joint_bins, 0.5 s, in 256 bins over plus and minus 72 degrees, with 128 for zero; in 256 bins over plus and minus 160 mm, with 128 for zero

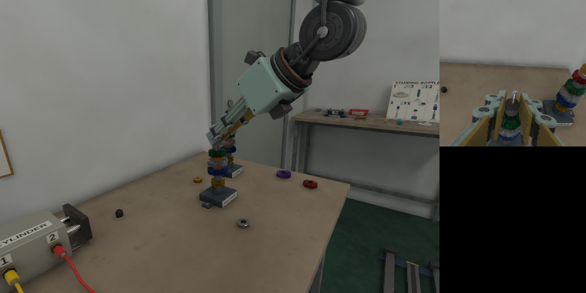R joints 50 36 137 133 46 6, 619 -434 196, 77 -10 -63, -14 -99 0, 23. Torso joints 164. Camera 266 49 351, 56 -77 -30, -81 -58 -2

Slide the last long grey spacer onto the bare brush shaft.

128 131 128 130 130 125 0 128
